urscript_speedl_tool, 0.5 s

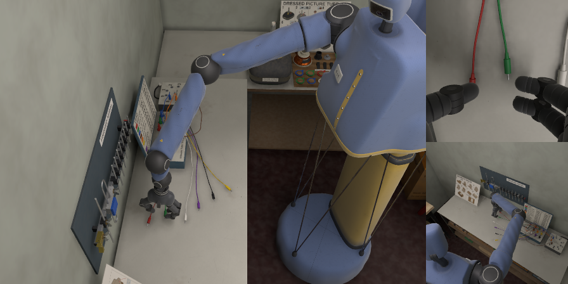R -255 1651 965, -13 99 0, 98 12 -13, 46, tips 0 -36 161, 15 33 161, -15 33 161. Base. Camera 2503, -1 77 64, 100 2 0

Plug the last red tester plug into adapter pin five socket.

speedl(in_tool([-0.045, -0.065, -0.012, 0.26, -0.02, 0.12]), a=5)
rq_move(198)
set_thumb([0.000, 0.003, 0.003])
set_index([0.000, -0.014, -0.001])
set_middle([0.000, -0.014, -0.001])
set_base([0.000, 0.000, 0.000])
